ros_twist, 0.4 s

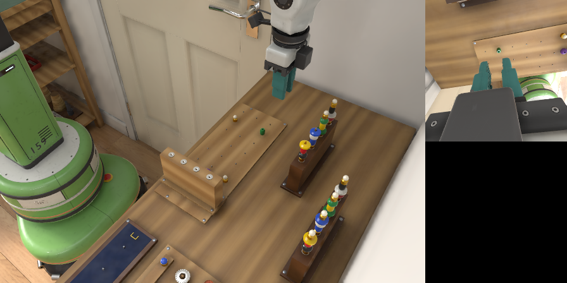R 796 208 167, 0 0 -100, -7 -100 -1, 20. Base. Camera 1015 -381 688, -38 55 -75, 84 54 -3

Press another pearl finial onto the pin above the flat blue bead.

twist: {linear: {x: -0.183, y: 0.011, z: -0.118}, angular: {x: 0.00, y: 0.00, z: 0.00}}
gripper: {position: 0.020}
cmd_vel: {linear: {x: 0.000, y: 0.000}, angular: {z: 0.000}}
